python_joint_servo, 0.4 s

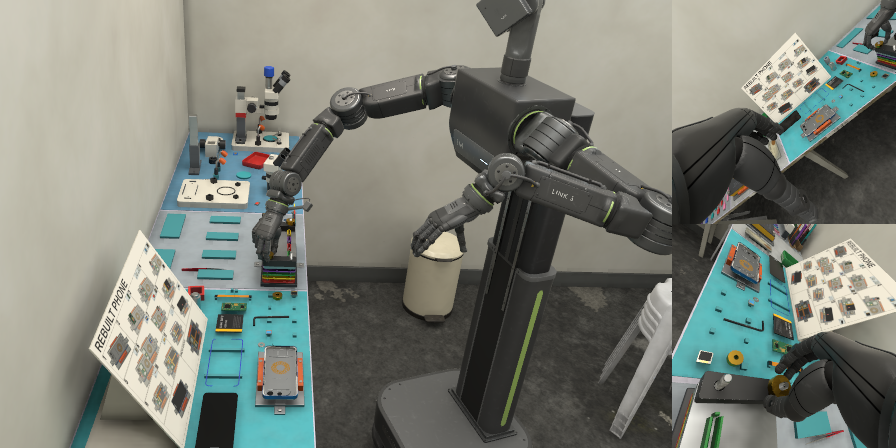R joints 71 33 -111 63 107 -19 -26, 604 -168 102, 0 0 -100, 72 69 0, 27, tips 14 20 104, 20 59 105, 5 59 105, -9 34 55, -18 33 50. L joints 129 101 -121 138 75 -67 26, 387 323 387, 0 0 -100, -97 25 0, 81, tips 13 10 103, 18 -89 104, 3 -90 105, -11 -90 102, -24 -88 86. Torso joints 867. Base. Camera 991 1235 1016, -33 -81 -48, -94 34 7
right.servo_j([1.235, 0.570, -1.929, 1.096, 1.873, -0.339, -0.452])
right.gripper.move(0.027)
right.move_thumb(0.014, 0.020, 0.104)
right.move_index(0.020, 0.059, 0.105)
right.move_middle(0.005, 0.059, 0.105)
right.move_ring(-0.009, 0.034, 0.055)
right.move_little(-0.018, 0.033, 0.050)
left.servo_j([2.251, 1.766, -2.108, 2.408, 1.316, -1.162, 0.452])
left.gripper.move(0.081)
left.move_thumb(0.013, 0.010, 0.103)
left.move_index(0.018, -0.089, 0.104)
left.move_middle(0.003, -0.090, 0.105)
left.move_ring(-0.011, -0.090, 0.102)
left.move_little(-0.024, -0.088, 0.086)
torso.move(0.867)
base.move(0.000, 0.000, 0.000)

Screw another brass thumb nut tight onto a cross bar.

right.servo_j([1.234, 0.571, -1.928, 1.096, 1.873, -0.340, -0.454])
right.gripper.move(0.023)
right.move_thumb(0.012, 0.019, 0.104)
right.move_index(0.020, 0.052, 0.105)
right.move_middle(0.006, 0.057, 0.105)
right.move_ring(-0.009, 0.034, 0.054)
base.move(0.000, 0.000, -0.001)
